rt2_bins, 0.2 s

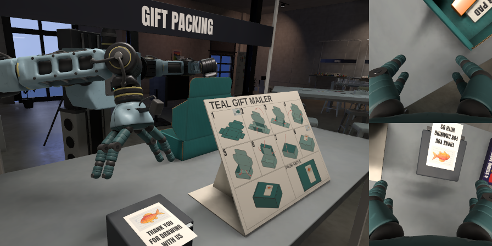R 514 -413 134, 29 -19 -94, -23 -97 12, 112, tips 19 -80 122, 19 82 121, -19 82 121, -19 -81 122. L 456 264 120, 29 0 -96, -91 -32 -28, 88, tips 19 52 131, 19 -52 131, -19 -52 131, -19 52 131. Base. Camera 787 -763 349, -42 87 -26, 89 45 3

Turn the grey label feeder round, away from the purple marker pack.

0 152 109 125 145 152 112 0 128 133 131 128 125 130 128 125 130 128 130 129 128 128 128 128 128 128 52 128 128 128 128 128 128 128 128 128 128 128 128 128 128 128
